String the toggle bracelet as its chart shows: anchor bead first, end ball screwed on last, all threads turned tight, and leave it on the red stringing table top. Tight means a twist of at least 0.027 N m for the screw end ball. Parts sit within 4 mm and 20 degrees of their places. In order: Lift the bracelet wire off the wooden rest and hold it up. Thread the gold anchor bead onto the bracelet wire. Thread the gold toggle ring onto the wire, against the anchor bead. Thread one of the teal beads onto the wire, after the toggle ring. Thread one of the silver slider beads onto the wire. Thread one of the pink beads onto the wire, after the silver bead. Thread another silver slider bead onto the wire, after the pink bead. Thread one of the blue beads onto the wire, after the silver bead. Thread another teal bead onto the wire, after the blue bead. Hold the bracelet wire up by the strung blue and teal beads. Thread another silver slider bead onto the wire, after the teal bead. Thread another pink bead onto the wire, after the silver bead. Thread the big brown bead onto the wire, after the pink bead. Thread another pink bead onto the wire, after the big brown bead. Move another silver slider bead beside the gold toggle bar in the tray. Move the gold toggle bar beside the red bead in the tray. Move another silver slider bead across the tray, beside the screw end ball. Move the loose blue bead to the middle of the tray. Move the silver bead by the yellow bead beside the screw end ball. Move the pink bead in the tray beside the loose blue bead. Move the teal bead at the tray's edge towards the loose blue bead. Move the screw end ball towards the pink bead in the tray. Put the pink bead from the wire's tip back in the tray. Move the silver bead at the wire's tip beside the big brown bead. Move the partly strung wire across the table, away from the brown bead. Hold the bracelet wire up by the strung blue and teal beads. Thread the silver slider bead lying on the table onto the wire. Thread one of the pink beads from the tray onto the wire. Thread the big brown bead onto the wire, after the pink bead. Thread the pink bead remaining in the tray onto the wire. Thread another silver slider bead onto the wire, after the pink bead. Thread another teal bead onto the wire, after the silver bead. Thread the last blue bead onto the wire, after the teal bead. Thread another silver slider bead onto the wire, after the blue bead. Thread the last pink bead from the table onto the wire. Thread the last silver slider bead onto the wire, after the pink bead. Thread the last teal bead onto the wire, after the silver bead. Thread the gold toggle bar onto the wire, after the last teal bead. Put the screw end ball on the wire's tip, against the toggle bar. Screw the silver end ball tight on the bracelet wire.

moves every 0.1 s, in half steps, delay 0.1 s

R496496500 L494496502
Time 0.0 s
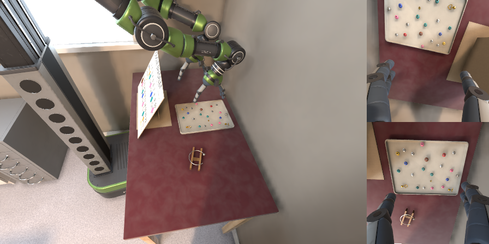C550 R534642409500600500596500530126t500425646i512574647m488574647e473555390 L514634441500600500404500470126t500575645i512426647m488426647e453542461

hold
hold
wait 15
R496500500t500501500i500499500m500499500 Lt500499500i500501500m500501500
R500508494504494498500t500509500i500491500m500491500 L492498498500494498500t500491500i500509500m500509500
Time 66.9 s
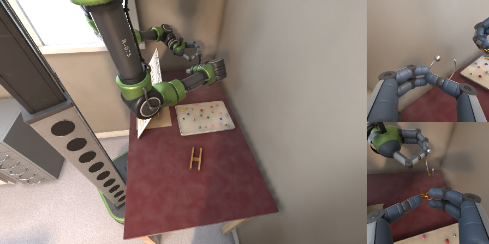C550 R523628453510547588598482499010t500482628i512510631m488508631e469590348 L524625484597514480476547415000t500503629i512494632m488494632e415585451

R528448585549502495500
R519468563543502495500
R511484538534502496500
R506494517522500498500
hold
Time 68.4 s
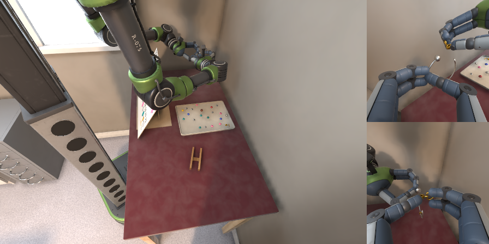C550 R529618469511514598598481492010t500482628i512510631m488508631e477588356 L524625484597514480476547415000t500503629i512494632m488494632e415585451

R498514499
R499530497
R500538496
R502536494
R502526494
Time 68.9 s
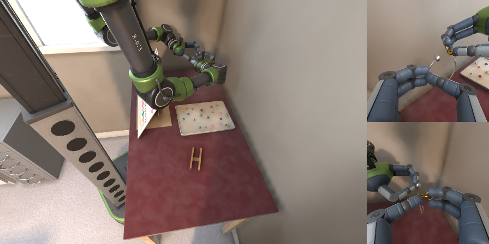C550 R529622469511514598598481492010t500482628i512510631m488508631e478588356 L524625484597514480476547415000t500503629i512494632m488494632e415585451

R501518496
R500512496
R500508496
R501508496
R501510496
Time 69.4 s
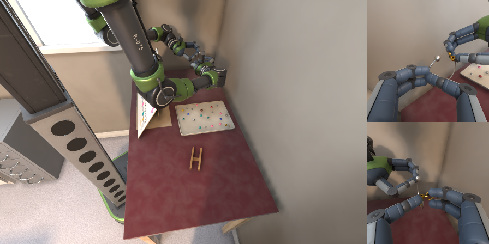C550 R529626468511514598598481492010t500482628i512510631m488508631e479588357 L524625484597514480476547415000t500503629i512494632m488493632e415585451

R501510498 Lt500496498i500504497m500505497
R501510498
R501510498 Lt500495496i500505496m500506496
R501510498
Lt500494496i500506496m500507496
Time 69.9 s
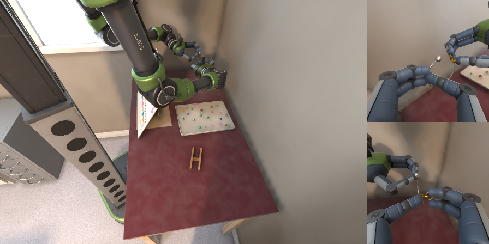C550 R530628468511514598598481492010t500482628i512510631m488508631e479588357 L524625484597514480476547415000t500503629i512494632m488493632e415585451

Lt500496498i500505497m500506497
Lt500497499i500504498m500505498
hold
hold
Rt500501500i500498498m500499499 Lt500496498i500504497m500505497
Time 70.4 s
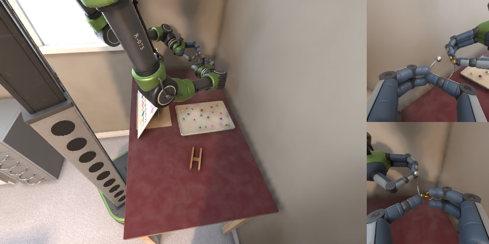C550 R530629468511514598598481492010t500482628i512510631m488508631e480588358 L524625484597514480476547415000t500503629i512494632m488493632e415585451

Rt500497500i500506499m500507499
Rt500492501i500514499m500514499 Lt500495496i500505496m500506496
Rt500491501i500515499m500514499
Rt500493501i500514499m500516500 Lt500494496i500506496m500507496
Ri500510500m500512500
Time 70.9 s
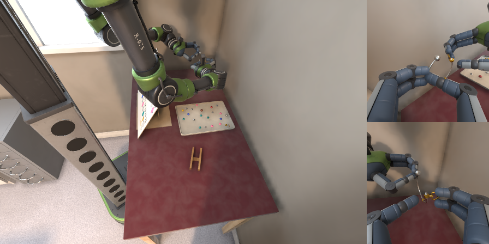C550 R530629468511514598598481492030t500474629i512523630m488520630e480588358 L524625484597514480476547415000t500503629i512494632m488493632e415585451

Ri500503500m500506500 Lt500493495i500507495m500508495
Rm500501500
R498498495i500498500m500498500
R498498493 Lt500495497i500505497m500506497
R497498486 Lt500497498i500504497m500504497
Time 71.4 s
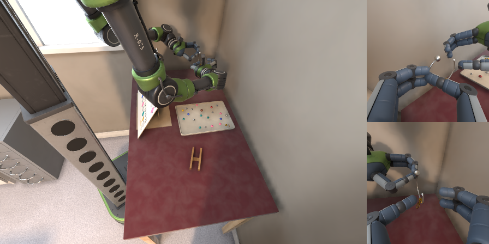C550 R530629468511514598598481492038t500472629i512528630m488528630e480588358 L524625484597514480476547415000t500503629i512494632m488493632e415585451

R495496479
R496496471495496492500t500505500i500492500m500492500
R497496467488488476500i500490500m500490500
R500502461479480460500t500505500i500495500m500495500 Lt500495498i500505497m500505497
R502510454472472449500t500505500i500495500m500495500
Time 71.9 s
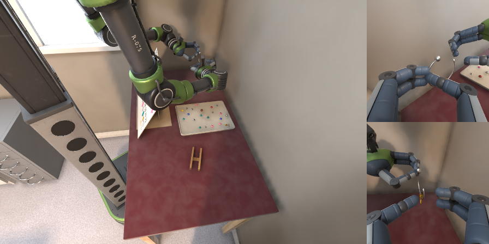C550 R529628464509517598597475495027t500476629i512520630m488520630e478588355 L524625484597514480476547415000t500503629i512494631m488493632e415585451

R505520446468466443500t500505500 Lt500494496i500506496m500506496
R508530439467460441500t500501500i500499500m500499500
R513540432464458442500t500502498i500497499m500497499
R515548426464456442500t500501500i500499500m500499500 Lt500493495i500507495m500508495
R514554422463454444500t500503499i500498499m500498499
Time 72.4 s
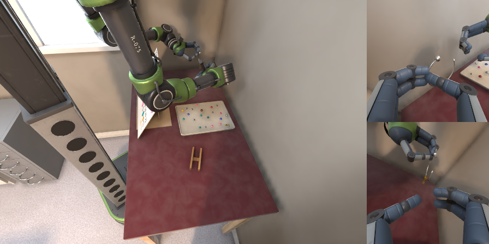C550 R530633454497533594581446521020t500480629i512518630m488517630e478589354 L524625484597514480476547415000t500503629i512494632m488493632e415585451

R516560418463452445500
R516566416462450447500t500500501i500501501m500501501 Lt500495497i500506497m500506497
R516570416461448449500i500501501m500501501 Lt500497499i500504498m500504498
R516572416461448451500
R516574418458446452500
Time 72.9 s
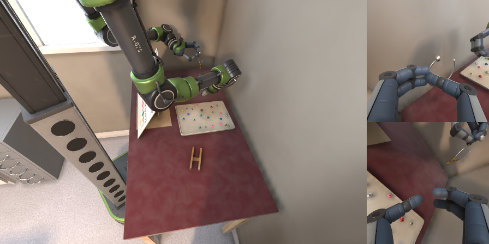C550 R534647437485559579542431560018t500482629i512517630m488517630e479588354 L524625484597514480476547415000t500503629i512494632m488493632e415585451

R517574421457446454500 Lt500496498i500505497m500505497
R516574423456446458500 Lt500495497m500506496
R515572426453446459500
R513570432453446459500 Lt500494496i500506496
R510566440451446460500
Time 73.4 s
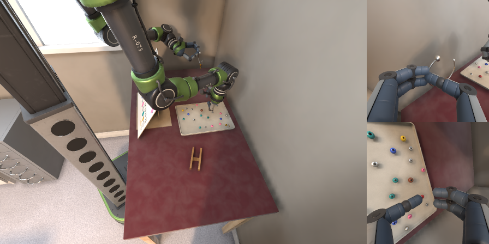C550 R537661422482583553498446584018t500482630i512517631m488517630e480588355 L524625484597514480476547415000t500503629i512494632m488493632e415585451

R509562448450446462500 Lt500493495i500507495m500507495
R507556458449448464500
R506548466447448465500
R502538477451454467500
R500528487459462474500 Lt500495498i500505497m500506497
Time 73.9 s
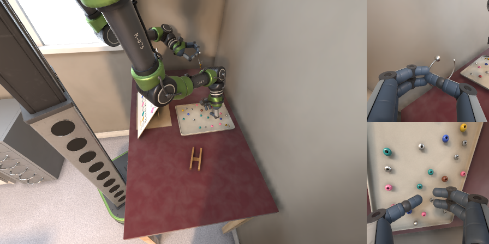C550 R539673412491598517457480588018t500482630i512517631m488517630e479588359 L524625484597514480476547415000t500503629i512494632m488493632e415585451

R498516493471474481500 Lt500497498i500504497m500504497
R499508497483484489500
hold
Lt500496498i500505497m500505497
Lt500495497m500506497
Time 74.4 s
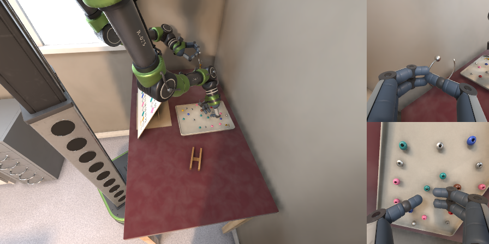C550 R539676411500600500443500582018t500482630i512517631m488517630e479587363 L524625484597514480476547415000t500503629i512494632m488493632e415585451

hold
Lt500494496i500506496m500507496
hold
R499504497498500499500
R498514495497500497500 Lt500496498i500505497m500505497
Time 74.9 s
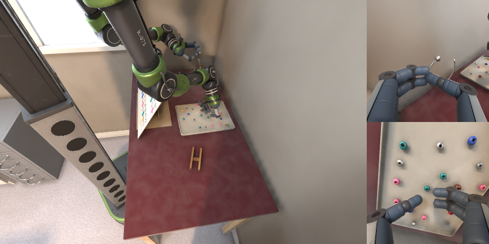C550 R539676411500600500443500582018t500482630i512517631m488517630e479587363 L524625484597514480476547415000t500503629i512494632m488493632e415585451

R498524495495500496500
R497528497
R498526499
R500520500
R501514498 Lt500495497
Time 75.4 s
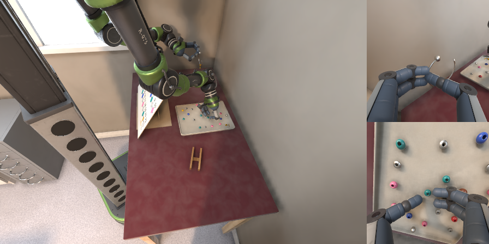C550 R539681410502600498443503582018t500482630i512517631m488517630e480586365 L524625484597514480476547415000t500503629i512494632m488493632e415585451

R499508497
Lt500494496i500506496m500507496
hold
Rt500505500i500495500m500495500
hold
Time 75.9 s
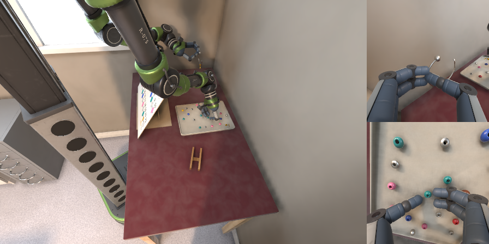C550 R539682410502600498443503582018t500482629i512517631m488517630e481586366 L524625484597514480476547415000t500503629i512494632m488494632e415585451

Ri500495500m500495500 Lt500497498i500504497m500504497
Rt500504501i500495500m500495500
Rt500504501i500495500m500495500
Rt500499501i500499500m500495500
Ri500501500m500495500 Lt500495498i500505497m500505497
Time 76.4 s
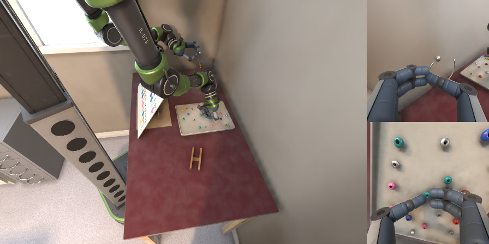C550 R539682410502600498443503582005t500488630i512511631m488509631e481586366 L524625484597514480476547415000t500503629i512494632m488493632e415585451

Rt500501499i500498499m500500499
Rt500504499i500496499m500500499 Lt500494497i500506497m500506497
Rt500505499m500500499
Ri500496498 Lt500494496i500507496m500507496
hold
